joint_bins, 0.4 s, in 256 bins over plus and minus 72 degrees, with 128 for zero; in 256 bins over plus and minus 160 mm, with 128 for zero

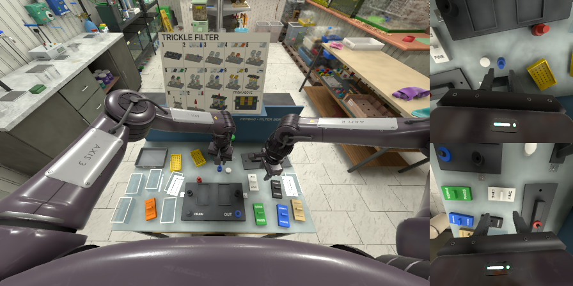R joints 98 48 -123 109 -63 -3 50, 427 -228 128, 0 0 -100, 99 14 0, 50. L joints 90 -4 -123 67 -59 12 149, 505 -28 90, 0 0 -100, 27 96 0, 32. Torso joints 876. Base. Head 0 52. Camera 132 -3 729, 61 0 -79, 0 -100 0

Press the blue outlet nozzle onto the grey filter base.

122 120 125 120 136 126 101 116 128 128 128 128 128 128 128 75 127 128 128 128 128 128
